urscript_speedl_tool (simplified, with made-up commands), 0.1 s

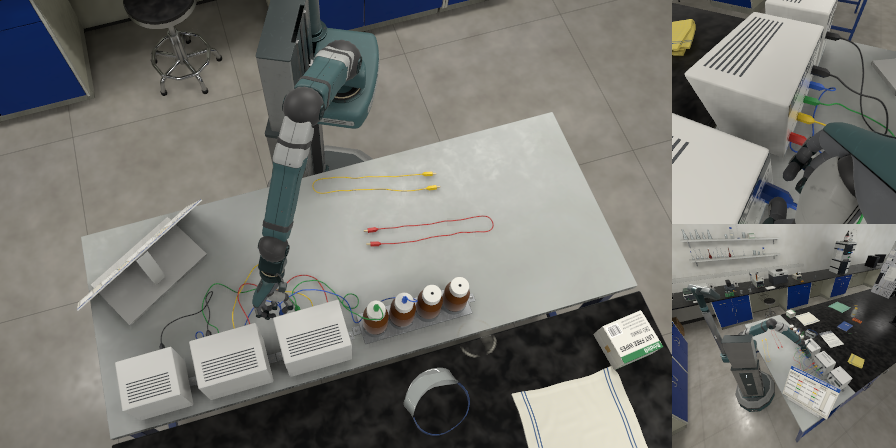R -201 1836 555, 49 79 -37, -87 44 -21, 12, tips 17 28 106, 17 66 108, 6 43 74. Base. Camera 1943, -3 91 41, 100 3 0

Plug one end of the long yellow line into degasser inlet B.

speedl(in_tool([-0.084, -0.038, -0.121, 0.05, 0.05, 0.73]), a=5)
rq_move(220)
set_thumb([0.000, 0.000, 0.000])
set_index([0.000, 0.000, 0.000])
set_middle([0.000, 0.000, 0.000])
set_base([0.000, 0.000, 0.00])
